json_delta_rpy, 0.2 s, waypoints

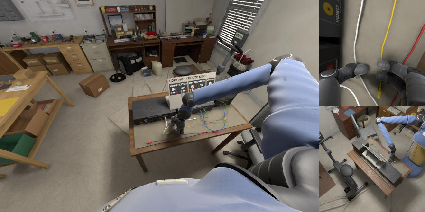R 549 -251 17, 20 8 -98, -97 -14 -21, 20, tips 0 -23 158, 15 20 158, -15 21 160. Base. Camera 132 -23 809, 65 -15 -75, -23 -97 0

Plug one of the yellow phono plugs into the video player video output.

{"arm": {"position": {"x": 2.2, "y": -21.8, "z": -2.4}, "rotation": {"roll": 0.1, "pitch": -0.1, "yaw": 0.1}, "grip": 0.14, "thumb": {"thumb_x": 0.0, "thumb_y": 0.1, "thumb_z": 0.0}, "index": {"index_x": 0.0, "index_y": 1.9, "index_z": 1.8}, "middle": {"middle_x": 0.0, "middle_y": 1.3, "middle_z": 0.3}}, "base": {"forward": 0.0, "left": -0.1, "turn_left": 0.0}}
